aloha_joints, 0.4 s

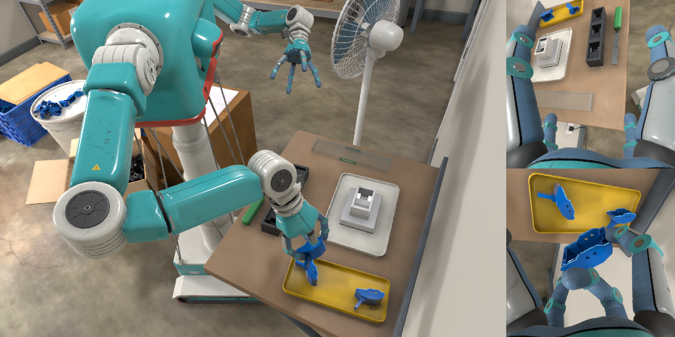R joints -1 79 -14 120 -124 70 -91, 376 -485 170, 34 -11 -93, 55 -78 29, 71, tips 0 -102 103, 30 0 126, 0 -17 79, -31 0 126. L joints 25 34 -32 112 -90 66 -118, 361 53 226, -9 -87 -48, -94 -8 32, 126, tips 0 73 123, 73 0 123, 0 -73 123, -73 0 123. Torso joints 614. Base. Camera 338 -868 813, -11 68 -72, 99 5 -10
[0.436, 0.599, -0.557, 1.953, -1.579, 1.156, -2.055, 1.00, 0.000, 0.073, 0.123, 0.073, 0.000, 0.123, 0.000, -0.073, 0.123, -0.073, 0.000, 0.123, -0.020, 1.371, -0.238, 2.090, -2.171, 1.224, -1.589, 0.56, 0.000, -0.102, 0.103, 0.030, 0.000, 0.126, 0.000, -0.017, 0.079, -0.031, 0.000, 0.126, 0.614, 0.000, 0.000, 0.000]

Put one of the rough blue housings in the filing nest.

[0.435, 0.599, -0.557, 1.954, -1.580, 1.156, -2.053, 1.00, 0.000, 0.073, 0.123, 0.073, 0.000, 0.123, 0.000, -0.073, 0.123, -0.073, 0.000, 0.123, -0.437, 1.276, 0.139, 2.239, -2.215, 1.054, -1.141, 0.57, 0.000, -0.101, 0.103, 0.018, 0.000, 0.123, 0.000, -0.017, 0.080, -0.018, 0.000, 0.123, 0.613, 0.000, 0.000, 0.000]
